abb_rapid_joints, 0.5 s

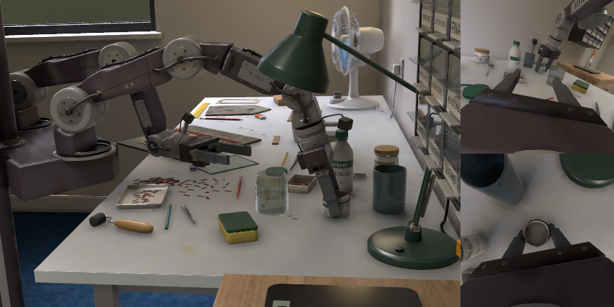R joints 49 60 55 0 46 0, 443 -635 23, 20 -23 -95, -76 -65 0, 57. L joints -44 68 96 148 76 9, 402 -330 85, 26 -97 0, -97 -26 0, 80. Torso joints 513. Camera -511 -1544 501, 57 78 -26, 80 -60 -4
T_ROB_R: MoveAbsJ [49.4,60.4,55.2,-0.1,46.3,0.1], vmax, fine, tool0;
T_ROB_R: g_MoveTo 56.6;
T_ROB_L: MoveAbsJ [-43.9,67.8,95.9,147.8,76.4,8.5], vmax, fine, tool0;
T_ROB_L: g_MoveTo 80.4;
Set_torso [513.1];

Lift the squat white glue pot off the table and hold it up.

T_ROB_R: MoveAbsJ [49.4,59.0,55.6,-0.1,46.9,0.2], vmax, fine, tool0;
T_ROB_R: g_MoveTo 46.6;
T_ROB_L: MoveAbsJ [-43.8,67.8,95.9,147.8,76.5,8.5], vmax, fine, tool0;
